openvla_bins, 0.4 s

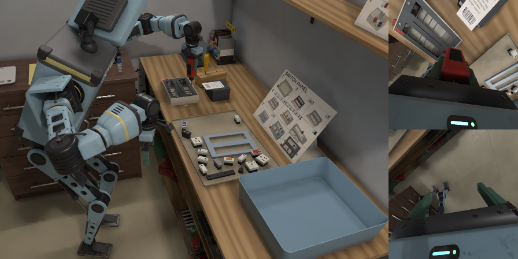R -171 85 1289, -4 81 59, -4 59 -81, 110. L -14 -336 1830, -3 80 60, 73 42 -53, 42. Base. Camera 1027, 4 -81 -59

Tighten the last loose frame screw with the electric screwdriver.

128 128 128 128 128 128 255 128 130 130 128 128 128 74 128 128 128
